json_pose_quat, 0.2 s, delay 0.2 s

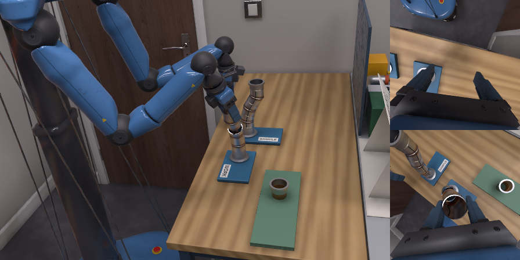R 526 13 237, 23 34 -91, 68 -72 -10, 52. L 457 350 122, 0 0 -100, 0 100 0, 94. Base. Camera 747 -1130 873, -25 83 -51, 97 22 -12
{"right": {"position": [0.526, 0.013, 0.237], "rotation": [0.123, -0.912, -0.351, -0.173], "gripper": 0.052}, "left": {"position": [0.457, 0.350, 0.122], "rotation": [0.000, 0.000, -1.000, 0.000], "gripper": 0.094}, "base": [0.000, 0.000, 0.000]}

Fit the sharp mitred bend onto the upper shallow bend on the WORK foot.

{"right": {"position": [0.525, 0.017, 0.232], "rotation": [0.127, -0.915, -0.342, -0.175], "gripper": 0.039}}
